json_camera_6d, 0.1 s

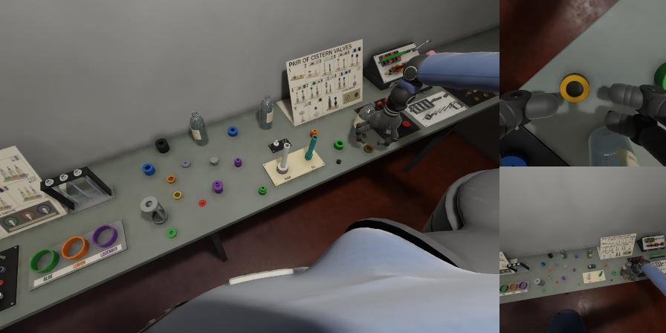R 537 -110 1055, 0 55 84, -95 -26 17, 45, tips 0 -35 159, 15 33 160, -15 33 160. Base. Head -21 57. Camera 889, -1 -54 -84
{"arm": {"position": [0.537, -0.110, 1.055], "rotation": [-0.312, 0.796, -0.519, -0.950, -0.260, 0.172], "gripper": 0.045, "thumb": [0.000, -0.035, 0.159], "index": [0.015, 0.033, 0.160], "middle": [-0.015, 0.033, 0.160]}, "base": [0.000, 0.000, 0.000], "head": [-0.363, 0.990]}

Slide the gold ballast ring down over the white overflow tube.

{"arm": {"position": [0.546, -0.109, 1.061], "rotation": [-0.313, 0.797, -0.516, -0.950, -0.260, 0.173], "gripper": 0.046, "thumb": [0.000, -0.035, 0.159], "index": [0.015, 0.034, 0.160], "middle": [-0.015, 0.033, 0.160]}, "base": [0.000, 0.000, 0.000], "head": [-0.360, 0.989]}
